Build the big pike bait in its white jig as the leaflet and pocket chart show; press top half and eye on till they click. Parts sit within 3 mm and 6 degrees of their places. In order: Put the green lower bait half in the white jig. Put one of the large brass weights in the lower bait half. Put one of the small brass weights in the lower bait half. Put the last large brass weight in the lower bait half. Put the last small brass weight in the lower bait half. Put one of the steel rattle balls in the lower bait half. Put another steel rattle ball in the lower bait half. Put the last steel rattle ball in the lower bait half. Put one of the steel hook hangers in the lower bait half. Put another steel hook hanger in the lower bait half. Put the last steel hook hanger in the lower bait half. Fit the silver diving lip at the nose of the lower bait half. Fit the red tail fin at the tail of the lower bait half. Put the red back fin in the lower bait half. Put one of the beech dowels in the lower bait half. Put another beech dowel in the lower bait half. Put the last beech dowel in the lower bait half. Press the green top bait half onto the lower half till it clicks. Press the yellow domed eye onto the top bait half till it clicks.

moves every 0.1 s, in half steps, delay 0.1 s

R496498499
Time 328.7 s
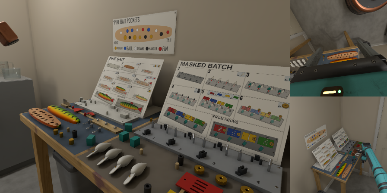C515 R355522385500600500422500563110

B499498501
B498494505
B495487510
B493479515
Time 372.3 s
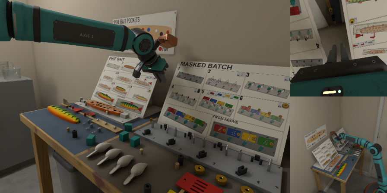C515 R520535447546571554424500564013

R470496519
R472496521
R472496521
R472498519
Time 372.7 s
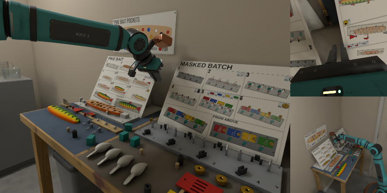C515 R514535452546571554424500565013

R480496513
R491496504
R515496483
R537496464
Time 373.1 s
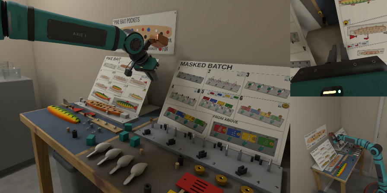C515 R512535454546571554424500565013

R557496449
R563498444
R555498450
R542498459
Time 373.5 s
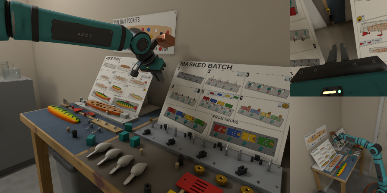C515 R520535447546571554424500564013

R531494471
R528496474
R528498474
R528498474
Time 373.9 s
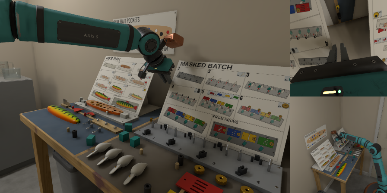C515 R527535441545571554423500564012

R528498474
R525496476500500500500
R517496484
R503496490
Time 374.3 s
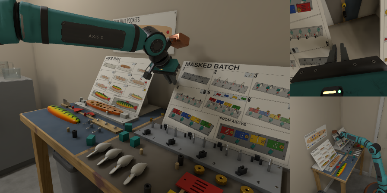C515 R532535437545571554423500564012

R479496492
R459494489
R450492476
R455490467
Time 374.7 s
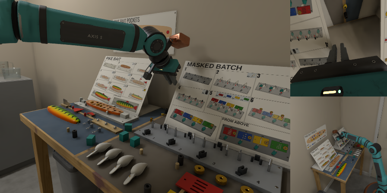C515 R529535436546571554423500564013

R468494466
R478494473
R488494484
R492496490
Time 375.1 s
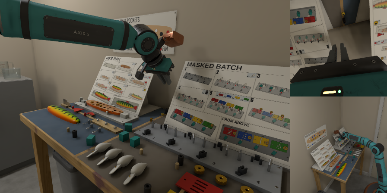C515 R524534431546571554423500564013

hold
hold
hold
R491510494492500506511
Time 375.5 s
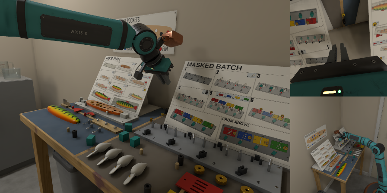C515 R523534430545571554423500564013

R482524489486502515500
R471544486475504522500
R465554482470506527500
R462560481467506530500
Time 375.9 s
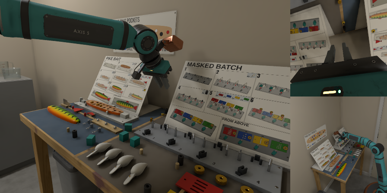C515 R520539429539579546424499565024

R460560481467506530500
R460562481466506532500
R460562481465506532500
R460564481465506532500
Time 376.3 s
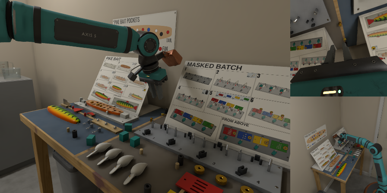C515 R513551426524593528427499568024

R462560481465504532500
R467552485467504530500
R478542490470504527500
R489540501480504520500
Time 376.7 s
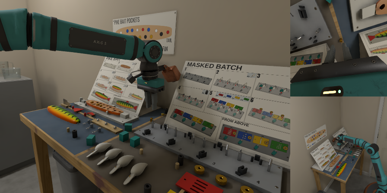C515 R507562423505600505429500571024

R499540512489502511500
R506534516
R508522517
R508510510
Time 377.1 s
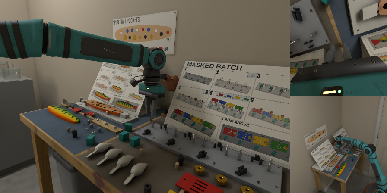C515 R507569425500600500430500572024

R505502505
hold
R500498500
hold
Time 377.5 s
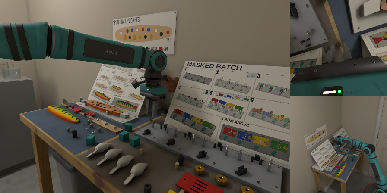C515 R508570426500600500430500572024

hold
R500508500
R499516502
R499522502
R498518499
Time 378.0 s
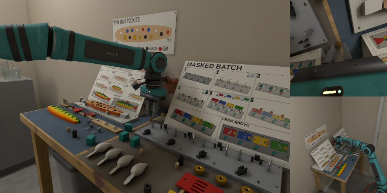C515 R508572427500600500430500572024

R499512498
R499506498
hold
hold
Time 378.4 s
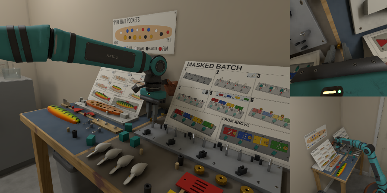C515 R508574427500600500430500572024

R498498499500500500477
hold
hold
R499496498
